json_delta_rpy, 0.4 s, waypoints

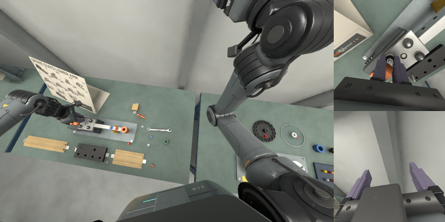R 538 -240 669, 99 0 -14, 0 -100 0, 94. L 489 476 148, 0 0 -100, -98 -22 0, 19. Base. Camera 211 -11 821, 30 -7 -95, -21 -98 0

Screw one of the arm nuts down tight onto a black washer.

{"right": {"position": {"x": -0.1, "y": -0.1, "z": -0.1}}, "left": {"position": {"x": -0.7, "y": -0.9, "z": -1.0}, "rotation": {"roll": -0.2, "pitch": -0.3, "yaw": 41.6}}, "base": {"forward": 0.1, "left": 0.1, "turn_left": 0.0}}
